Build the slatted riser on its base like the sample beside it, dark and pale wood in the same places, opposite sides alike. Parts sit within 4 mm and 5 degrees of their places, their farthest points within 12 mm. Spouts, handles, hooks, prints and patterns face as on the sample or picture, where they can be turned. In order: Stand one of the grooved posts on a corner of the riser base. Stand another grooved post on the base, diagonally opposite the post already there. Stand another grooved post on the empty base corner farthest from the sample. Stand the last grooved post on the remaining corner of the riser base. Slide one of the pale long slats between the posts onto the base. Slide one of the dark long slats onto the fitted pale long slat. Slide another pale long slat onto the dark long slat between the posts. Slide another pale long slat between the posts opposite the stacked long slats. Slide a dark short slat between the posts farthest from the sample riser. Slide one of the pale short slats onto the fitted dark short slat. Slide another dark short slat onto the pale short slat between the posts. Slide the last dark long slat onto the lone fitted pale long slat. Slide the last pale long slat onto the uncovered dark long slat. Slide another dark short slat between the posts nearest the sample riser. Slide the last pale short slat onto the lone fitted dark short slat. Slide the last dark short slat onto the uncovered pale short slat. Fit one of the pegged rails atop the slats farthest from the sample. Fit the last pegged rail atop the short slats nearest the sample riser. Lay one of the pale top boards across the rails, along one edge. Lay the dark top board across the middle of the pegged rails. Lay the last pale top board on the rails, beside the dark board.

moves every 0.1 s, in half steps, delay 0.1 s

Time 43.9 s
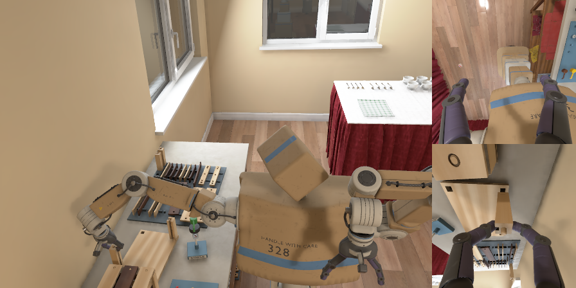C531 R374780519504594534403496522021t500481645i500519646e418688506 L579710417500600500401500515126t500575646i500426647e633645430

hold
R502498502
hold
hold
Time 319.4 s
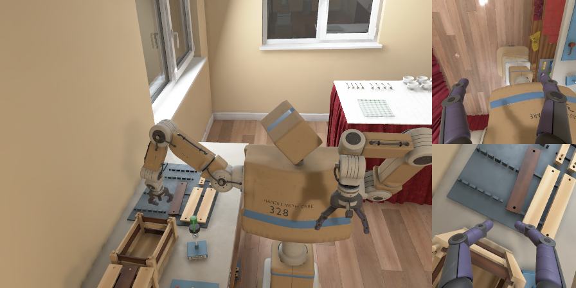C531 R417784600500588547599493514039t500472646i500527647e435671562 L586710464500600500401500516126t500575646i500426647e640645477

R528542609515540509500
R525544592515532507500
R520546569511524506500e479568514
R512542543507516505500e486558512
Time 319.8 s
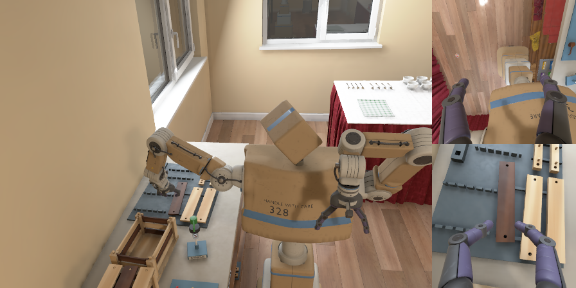C531 R422793622510583554599497486039t500472646i500527647e430685566 L586709464500600500401500516126t500575646i500426647e640645477

R508534524504508503500
R504522509
R504510503
hold
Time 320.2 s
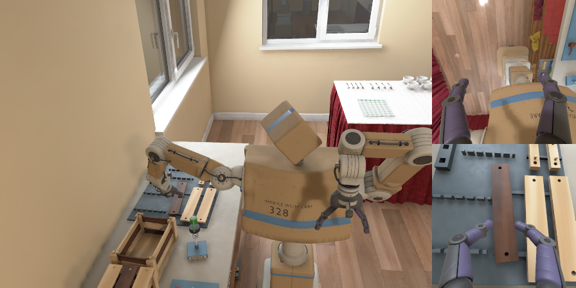C531 R423800627512582556598499480039t500472646i500527647e428691566 L586709464500600500401500516126t500575646i500426647e640645478

hold
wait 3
R500498498
hold
R502498500
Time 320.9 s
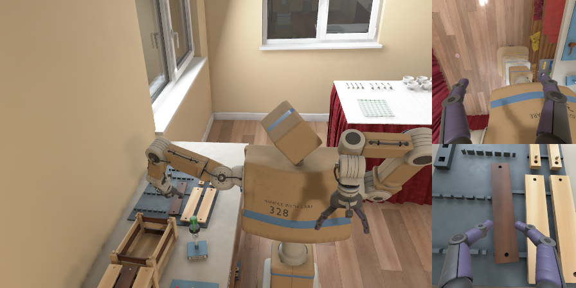C531 R423800626512582556598499481039t500472646i500527647e428691566 L586710464500600500401500516126t500575646i500426647e640645478

hold
hold
B498501500
B490504500
B479508500
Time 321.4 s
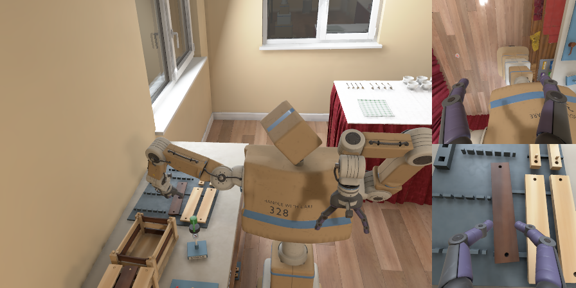C531 R424800627512582556598499481039t500472646i500527647e429692568 L586710465500600501401500516126t500575646i500426647e641645479

B468512500
B458516500
B449519501
B443521501
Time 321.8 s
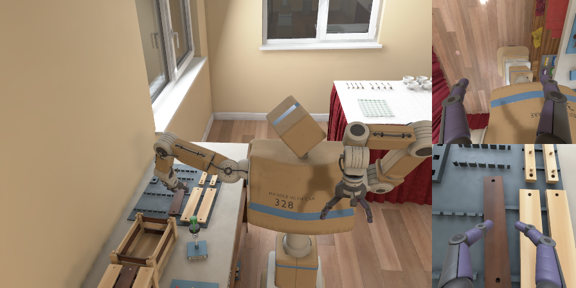C531 R433800643512582556598499481039t500472646i500527647e438691583 L596709482500600500401500516126t500575646i500426647e650645495

B439523500
B437524500
B437524500
B439523500
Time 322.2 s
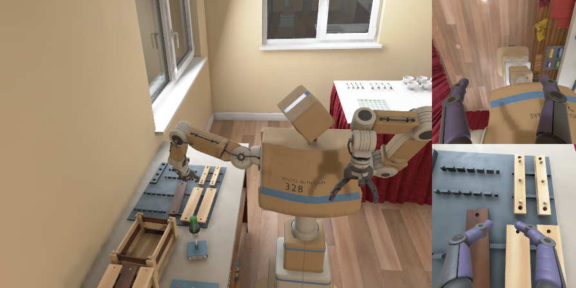C531 R447800668512582556598499481039t500472646i500527647e452692608 L610710506500600500401500515126t500575646i500426647e664645519

B446521500
B453518501
B461515501
B470511500
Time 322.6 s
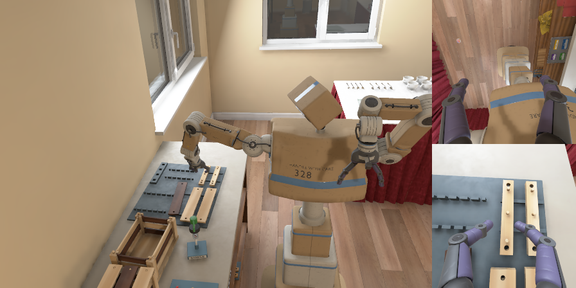C531 R458800687512582555598499481039t500472646i500527647e463692627 L621709526500600500401500515126t500575646i500426647e674645539

B481507500
B492503500
hold
hold
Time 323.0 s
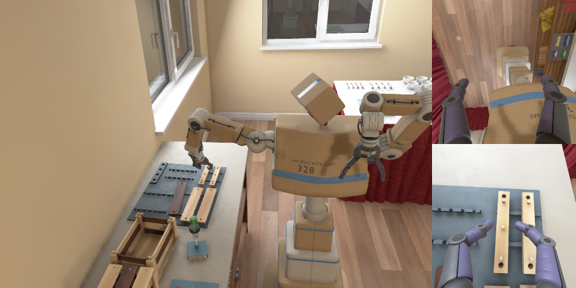C531 R461800692512582556598499481039t500472646i500527647e466692631 L624709530500600500401500515126t500575646i500426647e677645543

hold
hold
hold
hold
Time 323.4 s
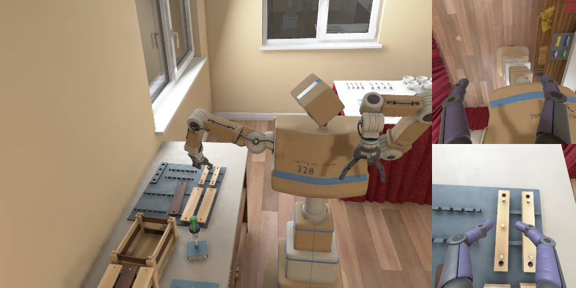C531 R461800691512582556598499481039t500472646i500527647e466692631 L624709530500600500401500515126t500575646i500426647e677645543

hold
R502500502
R501506504502500500500
R501510504
R502512502
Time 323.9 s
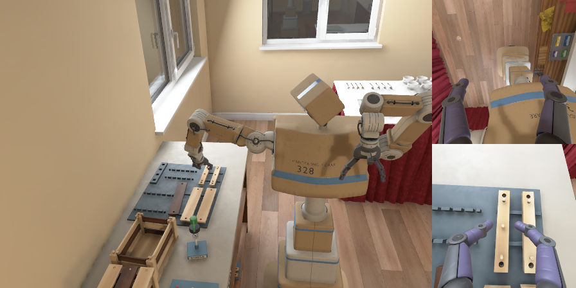C531 R460801692512582556598499481039t500472646i500527647e465693631 L624710530500600500401500515126t500575646i500426647e677645543

R502510500
R502504500
R502500500
hold
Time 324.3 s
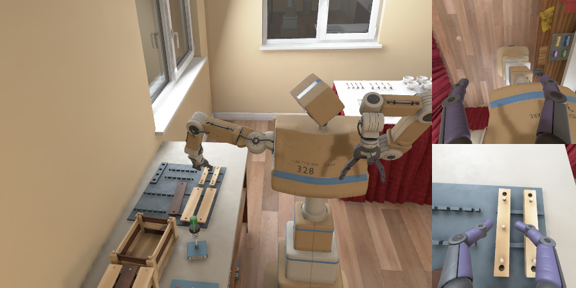C531 R460804692512582556598499481039t500472646i500527647e464695630 L624710530500600500401500515126t500575646i500426647e677645543

hold
R494508499500500502500e478526453
R500522500498500502500e470552435
R510528500e480556455
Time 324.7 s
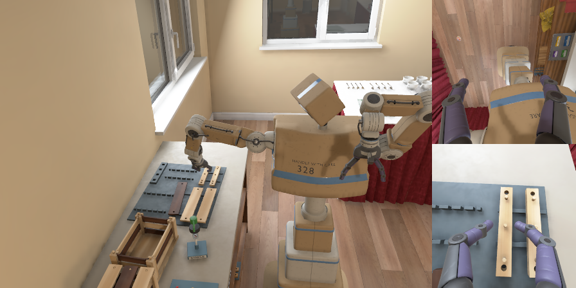C531 R460806692511582556598500481039t500472646i500527647e461701623 L624709530500600500401500515126t500575646i500426647e677645543

R506528499e489548471
R504526501
R504518501
R502510500
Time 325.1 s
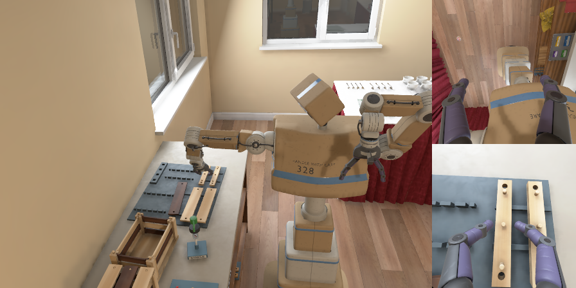C531 R460812692511582556598500481039t500472646i500527647e459709619 L624710530500600500401500515126t500575646i500426647e677645543

R502500502500502500500
hold
R502498500500500500500
hold
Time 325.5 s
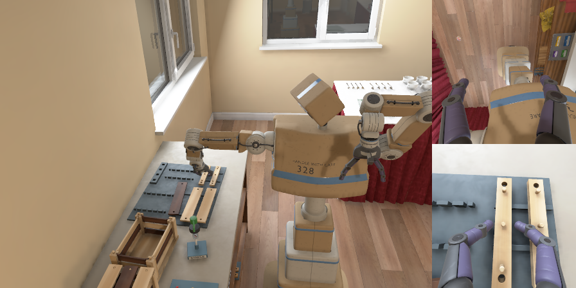C531 R461812692512582556598499480039t500472646i500527647e459710618 L624710530500600500401500515126t500575646i500426647e677645543

Rt500508500i500492500
Rt500512500i500488500
Rt500512500i500488500
Rt500503499i500494498
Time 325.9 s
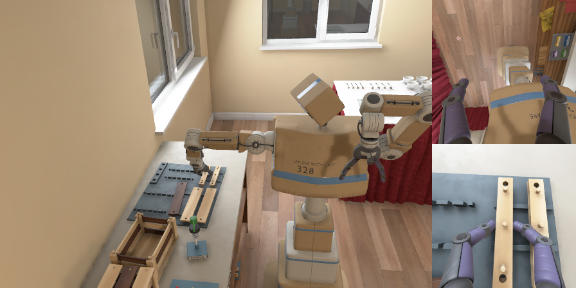C531 R460813692512582556598499480026t500479647i500522648e459710618 L624710530500600500401500515126t500575646i500426647e677645543

Rt500514493i500477489
Rt500524487i500463479
R502494502t500528485i500460477
R500488502t500530485i500460477
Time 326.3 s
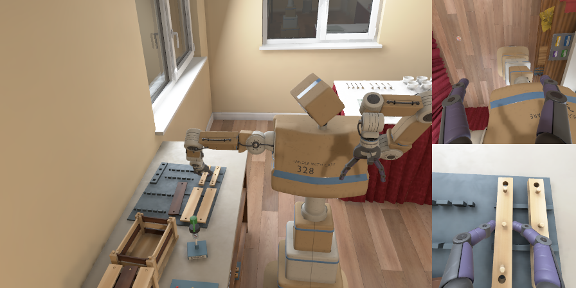C531 R460812692512582556598499480023t500480645i500520646e459710619 L624710530500600500401500515126t500575646i500426647e677645543

R500482500500498500500t500529486
R502476500
R504472501e502476500
R502476502e499486494
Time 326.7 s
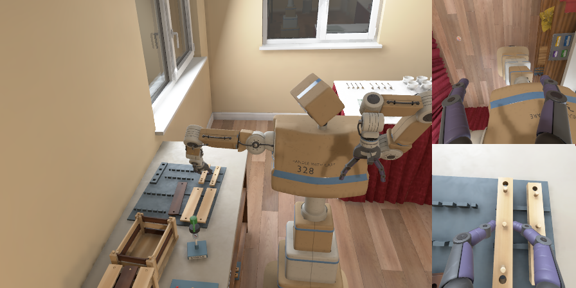C531 R460808692511582556598499481023t500480645i500520646e460705619 L624710530500600500401500515126t500575646i500426647e677645543

R502482502e500488498
R502490500e500496500
hold
hold
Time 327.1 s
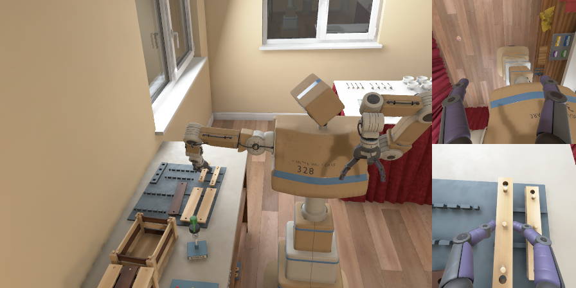C531 R460806692511582556598499481023t500480645i500520646e460703619 L624710530500600500401500515126t500575646i500426647e677645543

hold
R499478496500498500500
R496456487500494500500
R490440468500486500500e510426492
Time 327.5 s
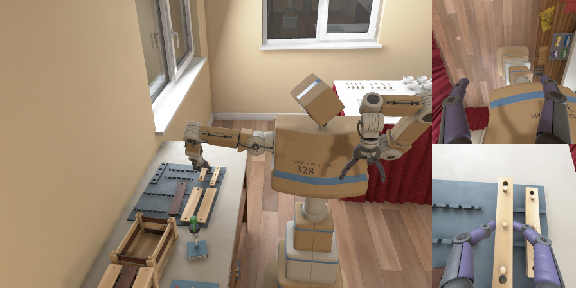C531 R460802690510582556599499483023t500480645i500520646e460698619 L624709530500600500401500515126t500575646i500426647e677645543

R478434445500478500500
R468434423500470500500
R461440405500462500500
R457448396500458500500
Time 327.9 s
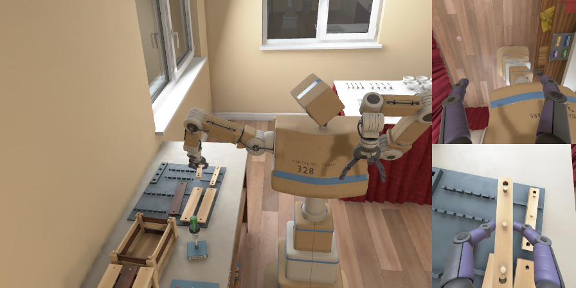C531 R453789675498582557600500505023t500480645i500520646e465679615 L624710530500600500401500515126t500575646i500426647e677645543

R456454392500456500500
R454458391500456500500
R454464391500456500500e519462477
R454468391500454500500e516472481
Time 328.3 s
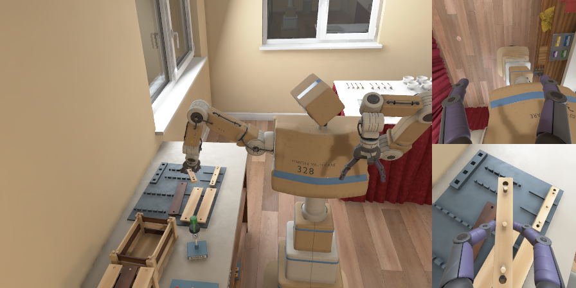C531 R442780651479582554593499537023t500480645i500520646e469668608 L624710530500600500401500515126t500575646i500426647e677645543

R454470389500454500500
R454472389500454500500
R450474387500454500500
R454478389498454500500
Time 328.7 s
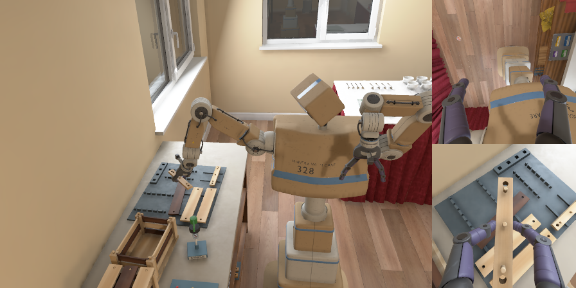C531 R431774626463582544575499566023t500480645i500520646e472664602 L624710530500600500401500515126t500575646i500426647e677645543

R454480389498454502500
R452482389500452502500
R452486387500452502500
R455490394498456500500
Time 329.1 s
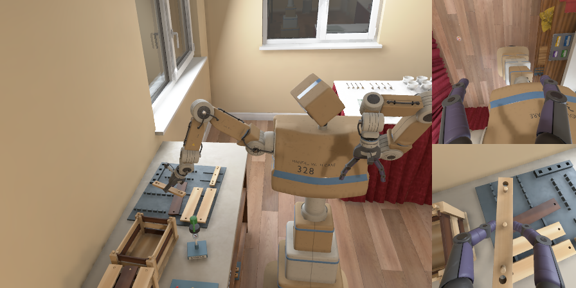C531 R420771602450582529548499588023t500480645i500520646e473663597 L624709530500600500401500515126t500575646i500426647e677645543

R459496407498460500500
R469504429498470502500
R479512449498478502500e489520482
R490516476
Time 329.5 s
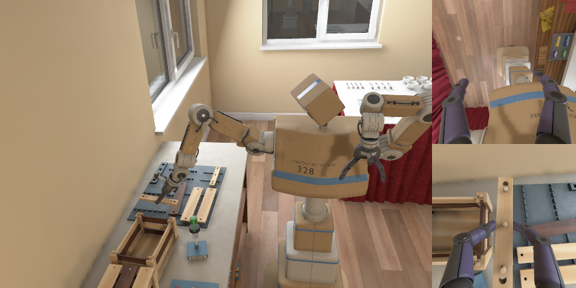C531 R412773585445582516526499597023t500480645i500520646e471667593 L624709530500600500401500515126t500575646i500426647e677645543

R499518494500496500500
R502514500
R502510502
R502506502498500502500
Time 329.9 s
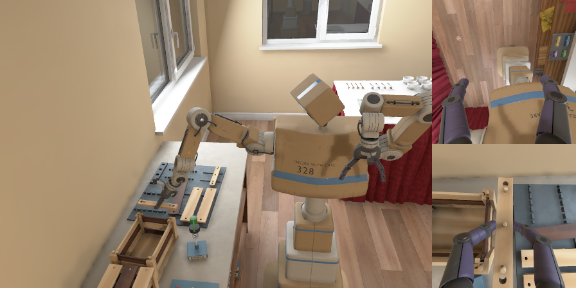C531 R411776583444582515524499597023t500480645i500520646e469670592 L624709530500600500401500515126t500575646i500426647e677645543

R504502503
R504500503
hold
R502498500
